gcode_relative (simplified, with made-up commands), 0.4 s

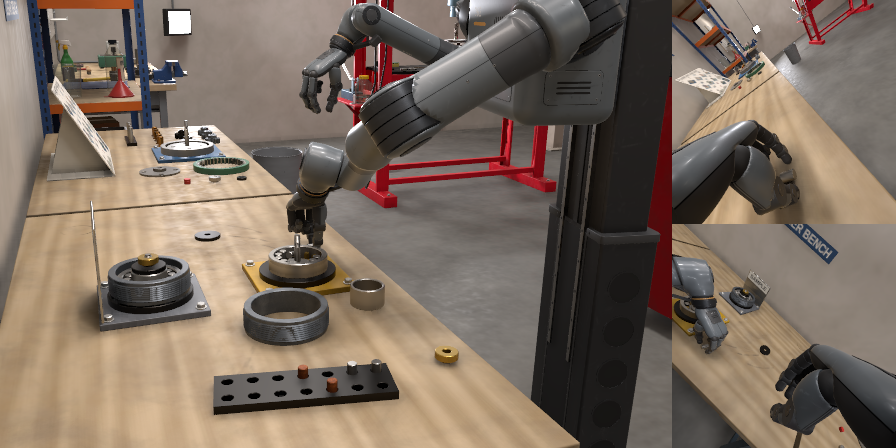R 356 -467 267, 0 -1 -100, 95 33 0, 17, tips 17 30 124, 25 63 125, 6 63 125, -13 40 67. L 414 -207 17, -4 0 -100, -27 96 1, 16, tips 17 -24 124, 26 -69 125, 6 -44 74, -13 -40 66. Camera 574 1158 492, -15 -94 -30, -99 15 0

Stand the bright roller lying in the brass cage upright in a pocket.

T2 G91 G1 X0.3 Y1.0 Z17.8 A0.0 B0.0 C0.0 S12.0
T2 M100 (thumb) -0.1 -4.1 0.0
T2 M100 (index) -0.2 5.1 0.0
